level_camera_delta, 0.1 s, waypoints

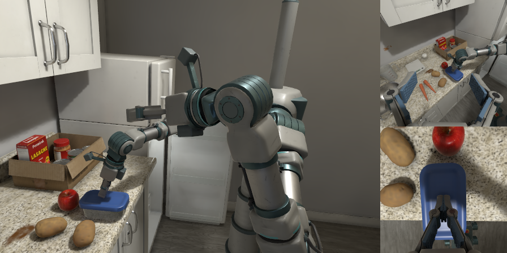R -289 531 741, -34 94 1, 6 1 100, 0. L -72 139 469, -70 32 63, 70 15 70, 96. Base. Camera 1532, 2 32 95, 100 -6 0

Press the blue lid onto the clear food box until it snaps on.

R500504501500500500501 L500500500500500500500 B500500500
